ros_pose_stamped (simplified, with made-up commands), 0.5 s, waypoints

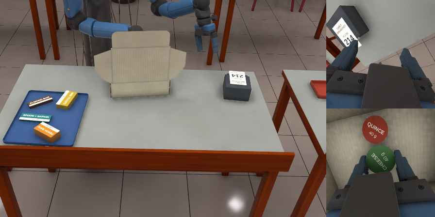R 429 -60 31, 31 -15 -94, -43 -90 1, 58. L 553 262 171, 34 3 -94, -94 -10 -34, 94. Base. Camera 1682 -820 1045, -62 46 -63, 56 83 5
right_pose: {position: {x: 0.4286, y: -0.0598, z: 0.0306}, orientation: {x: 0.961, y: -0.218, z: 0.168, w: 0.041}}
right_gripper: {position: 0.0583}
left_pose: {position: {x: 0.5527, y: 0.2624, z: 0.1708}, orientation: {x: -0.731, y: 0.660, z: -0.117, w: 0.127}}
left_gripper: {position: 0.0940}
base: {forward: 0.0000, left: 0.0000, turn_left: 0.000}

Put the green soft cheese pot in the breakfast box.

right_pose: {position: {x: 0.4288, y: -0.0588, z: 0.0196}, orientation: {x: 0.960, y: -0.218, z: 0.172, w: 0.038}}
right_gripper: {position: 0.0653}
left_pose: {position: {x: 0.5526, y: 0.2627, z: 0.1707}, orientation: {x: -0.731, y: 0.660, z: -0.117, w: 0.127}}
